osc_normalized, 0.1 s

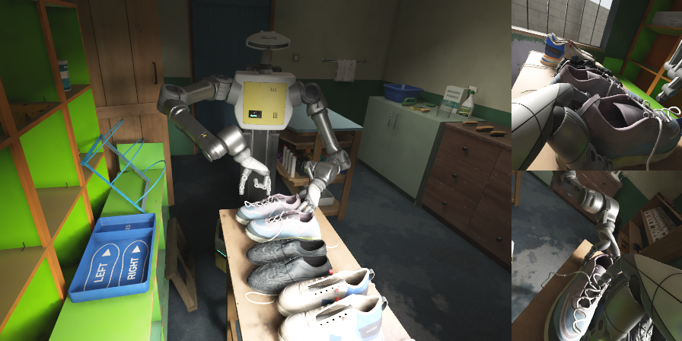R 653 -61 328, 8 -6 -100, -8 99 -7, 59, tips 10 0 134, 16 102 136, 7 47 80, -11 43 71. L 647 79 236, 6 -77 -63, -100 -7 -2, 66, tips 11 -7 134, 28 -89 135, 9 -90 135, -10 -93 131. Base. Camera 1611 -123 869, -90 6 -43, 4 100 5

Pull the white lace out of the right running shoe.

[0.000, 0.000, 0.000, 0.000, 0.000, 0.000, -0.12, 0.000, 0.000, 0.000, 0.000, 0.000, 0.000, 0.000, 0.000, 0.000, 0.000, 0.000, 0.000, 0.000, 0.000, 0.000, 0.000, 0.000, 0.000, 0.01, 0.000, 0.000, 0.000, 0.000, 0.000, 0.000, 0.000, 0.000, 0.000, 0.000, 0.000, 0.000, 0.000, 0.000, 0.000]
